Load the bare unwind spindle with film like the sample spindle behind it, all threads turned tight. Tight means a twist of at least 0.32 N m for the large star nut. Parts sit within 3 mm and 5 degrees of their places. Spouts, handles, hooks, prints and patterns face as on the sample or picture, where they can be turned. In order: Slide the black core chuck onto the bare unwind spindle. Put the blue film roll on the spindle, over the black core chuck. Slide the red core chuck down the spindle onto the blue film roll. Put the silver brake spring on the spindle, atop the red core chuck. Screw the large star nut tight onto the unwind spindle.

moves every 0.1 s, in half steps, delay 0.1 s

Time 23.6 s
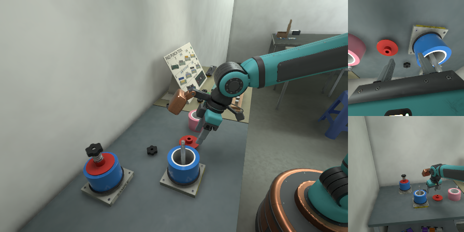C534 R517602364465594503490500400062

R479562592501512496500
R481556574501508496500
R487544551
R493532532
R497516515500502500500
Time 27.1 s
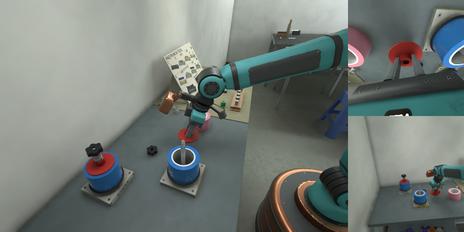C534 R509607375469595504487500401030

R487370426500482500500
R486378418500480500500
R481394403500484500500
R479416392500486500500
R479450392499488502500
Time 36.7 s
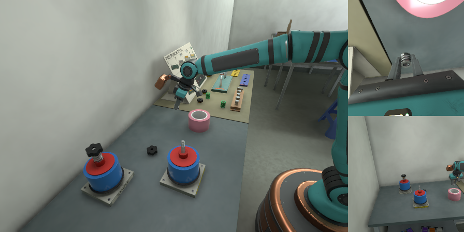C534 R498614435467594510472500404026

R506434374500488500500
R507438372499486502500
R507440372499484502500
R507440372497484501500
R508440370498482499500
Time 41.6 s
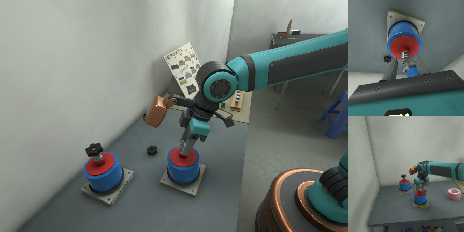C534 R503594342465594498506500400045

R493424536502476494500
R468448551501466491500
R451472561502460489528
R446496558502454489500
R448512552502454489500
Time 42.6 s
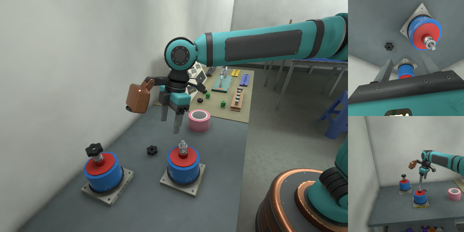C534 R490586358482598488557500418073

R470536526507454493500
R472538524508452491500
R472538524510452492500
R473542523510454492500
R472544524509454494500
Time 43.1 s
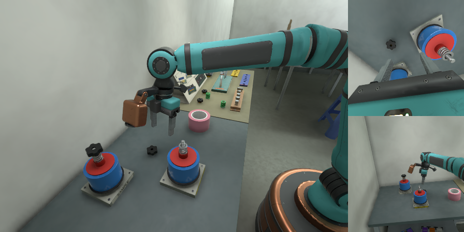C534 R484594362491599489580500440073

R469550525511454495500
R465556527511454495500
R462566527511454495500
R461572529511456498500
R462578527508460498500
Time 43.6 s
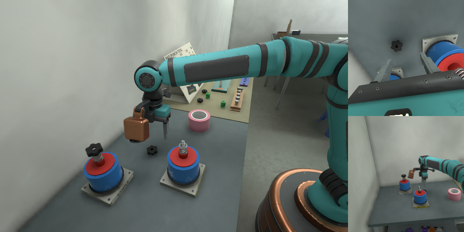C534 R476607368499600495596500472073

R469576525508466498500
R479562517506476499500
R489544509504484501500
R498522503
hold
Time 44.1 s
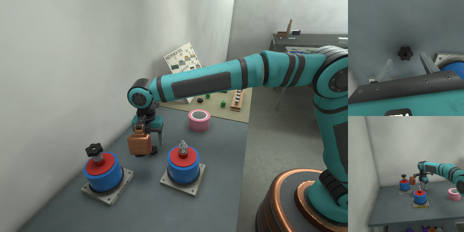C534 R470620372500600500600500491073

hold
hold
R503510499
R503524499
R501538498
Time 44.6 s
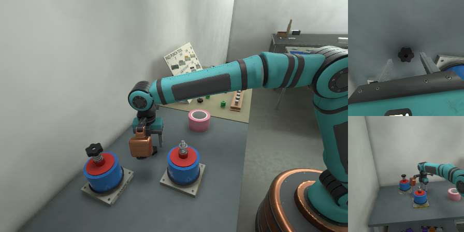C534 R470622372500600500600500493073

R501542498
R502536501
R502526501
R502514501
R503506499
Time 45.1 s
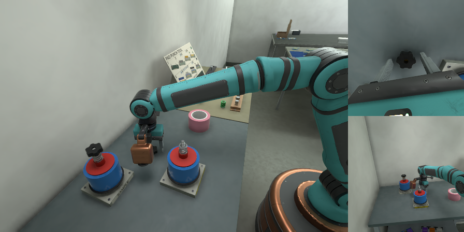C534 R470630372500600500600500493073

hold
R503498499500500500460
R502496501500500500460
R502496501500500500460
R502496501500500500490
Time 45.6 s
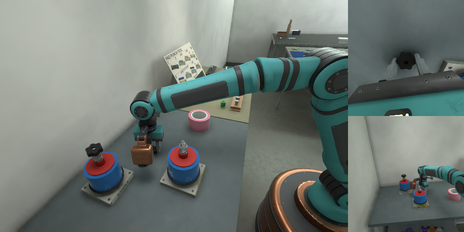C534 R470631372500600500600500493045

R503496499500500500490
R503496499500500500490
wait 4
R504484501500498500500
R506468499500494500500
R514440490500484500500
R523420480500472500500
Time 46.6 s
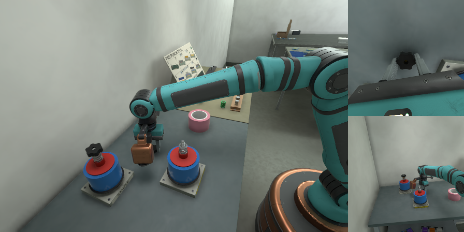C534 R471628372500600500600500495045

R533410472500462500500
R538410468500456500500
R536422469500454500500
R533432469500452500500
R531442472500452500500
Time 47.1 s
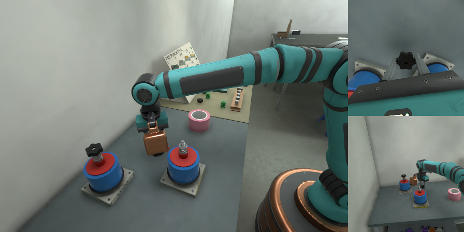C534 R477612366500600500597500523045

R530446474500452500500
R528448476500452500500
R527452477500452500500
R526454479500452500500
R527454477500452500500
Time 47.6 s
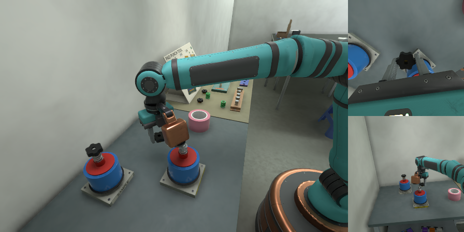C534 R482602361500600500584500555045

R528454476500452500500
R528454476500452500500
R528452476500452500500
R531450475500452500500
R533450472500452500500
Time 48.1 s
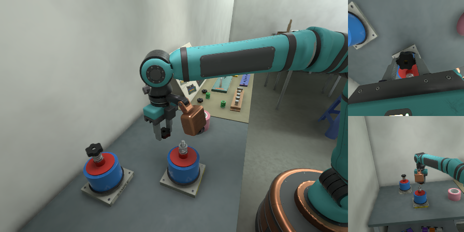C534 R488592355500600500557500582045

R537448467500452500500
R544446460500452500500
R553448454500454500500
R558464450500458500500
R559484448500466500500
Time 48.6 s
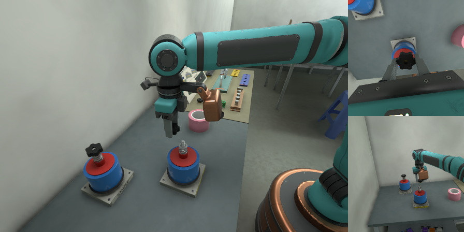C534 R497582347499600500527500596045

R544506460500474500500
R528516476500484500500
R514514490
hold
hold
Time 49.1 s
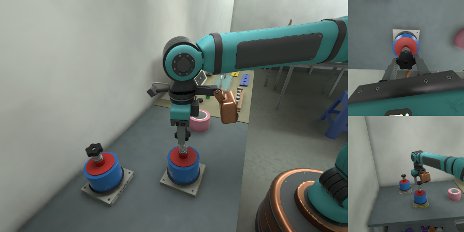C534 R503584342500600500515500599045

R503496499500498500500
hold
hold
hold
R503504502
R503512502
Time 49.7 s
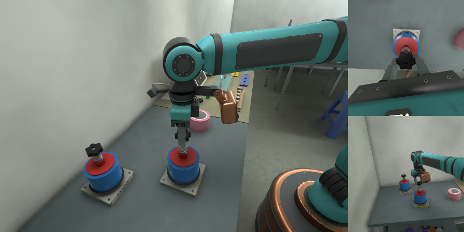C534 R503584341500600500514500599045

R503518502
R502520501
R502520501
R502518501
R503512499
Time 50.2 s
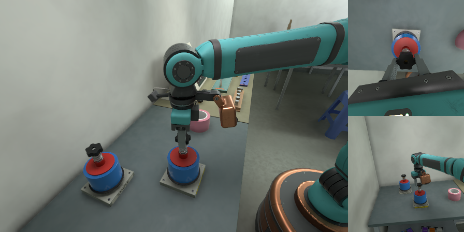C534 R503588342500600500514500599045

hold
hold
R503500502500546500500
R503500502500592500500
R503500502500628500500
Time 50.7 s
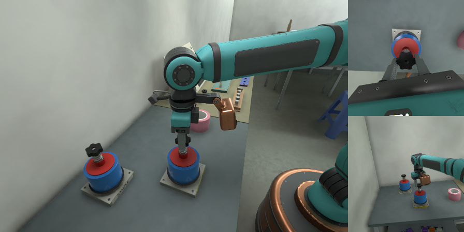C534 R503589341500600500518500598045

R503500502500640500500
R503500502500642500500
R503500502500644500500
R503500502500644500500
R503500502500644500500
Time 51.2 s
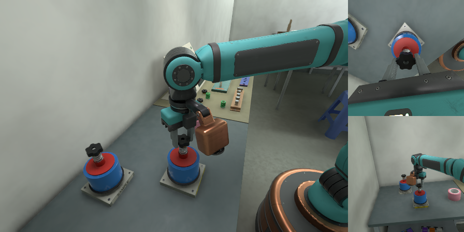C534 R503590341500600500594500533045

R503500502500644500500
R503500502500642500500
R503500502500642500500
R503500502500644500500
R503500502500644500500
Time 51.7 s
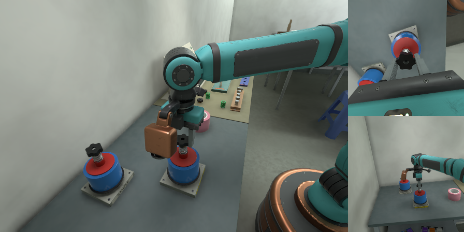C534 R503590341500600500584500445045

R503500502500644500500
R503500502500644500500
R503500502500644500500
R503500502500644500500
R503500502500642500500
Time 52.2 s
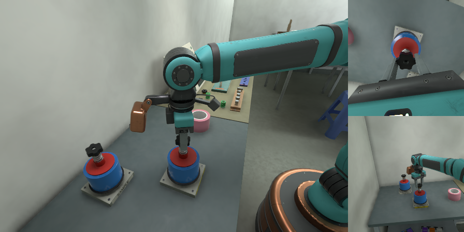C534 R503590341500600500497500400045

R503498502500642500500
R503498502500644500500
R503498502500644500500
R503498502500644500500
R503498502500644500500
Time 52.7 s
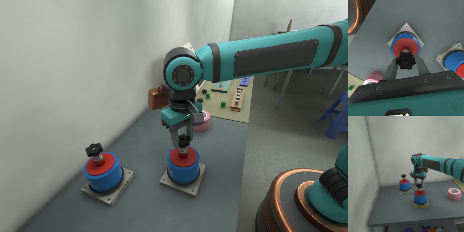C534 R503590342500600500409500459045

R503498502500644500500
R503498502500644500500
R503498502500644500500
R503498502500644500500
R503498502500640500500
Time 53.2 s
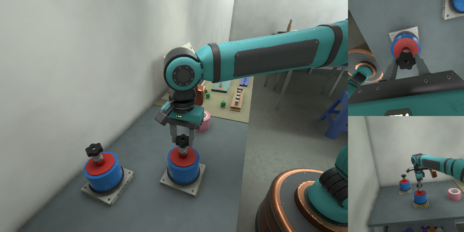C534 R503590342500600500418500557045

R503498502500620500500
R503498502500594500500
R503498502500558500500
hold
hold
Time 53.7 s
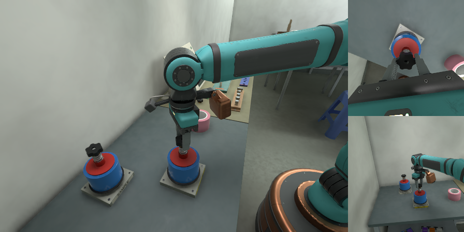C534 R503590341500600500475500597045

hold
hold
R503498502500498500514
R503498502500488500500
R502498501500450500500
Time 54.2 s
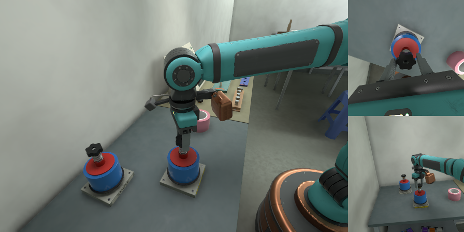C534 R503590342500600500476500597059

R503496499500410500500
R503496499500380500500
R503496499500368500500
R503496499502364501500
R502498501502364501500
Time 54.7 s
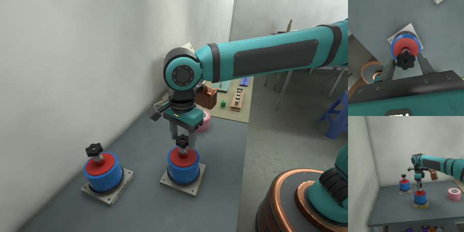C534 R503590342500600500420500560059

R503498499502364501500
R503498502500364500500
R504496501500364500500
R503496502500364500500
R503496499499364502500
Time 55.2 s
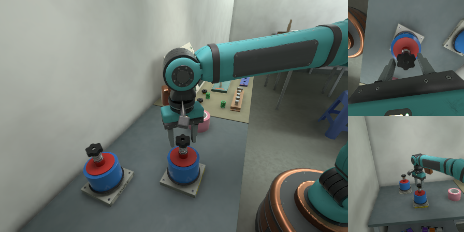C534 R503590342500600500406500467059

R503496499499364502500
R503498499499364502500
R502496501500364500500
R502498501500364500500
R502496501500364500500
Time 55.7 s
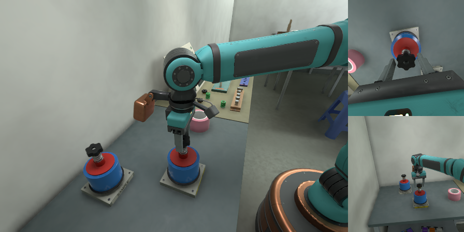C534 R503590342500600500474500403059

R504498501500364500500
R504496501500364500500
R504498501500364500500
R502496501500364500500
R502496501498364499500
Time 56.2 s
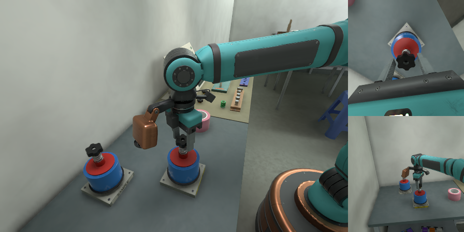C534 R503590342500600501573501432059

R502496501498364499500
R502498501498364499500
R503498499500364500500
R503498499500364500500
R503496499500364500500
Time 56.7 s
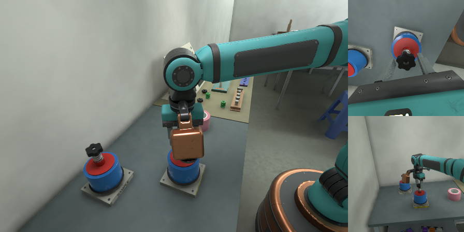C534 R503590342500600500599500513059

R503496502500364500500
R503496502500366500500
R503496502500380500500
R503498499500398500500
R503498499501428498500
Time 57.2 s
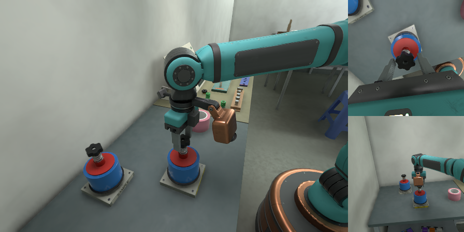C534 R503590342500600500543500590059

R503498499501454498460
R503496499500476500460
R502496501500490500460
R502496501500502500490
R502496501500518500490
